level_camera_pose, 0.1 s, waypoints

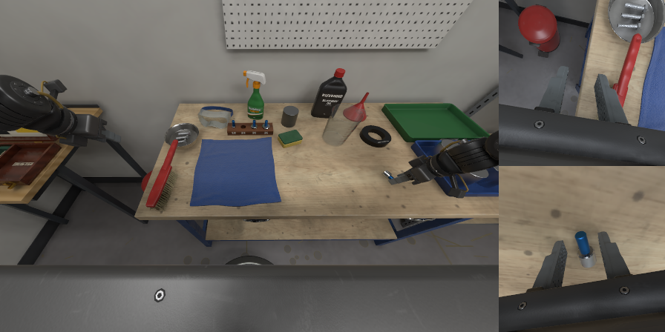R 553 533 321, -13 96 24, -89 0 -45, 40. L -420 357 356, 0 88 48, 100 0 -1, 34. Base. Head 0 54. Camera 1460, 0 81 58, 100 0 0
R638633330487596524411500455040 L395589339500588548600500499034 B500500500 E500500

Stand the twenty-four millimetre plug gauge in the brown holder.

R638636331487596525411500455040 L395589339501587549600500499034 E501500
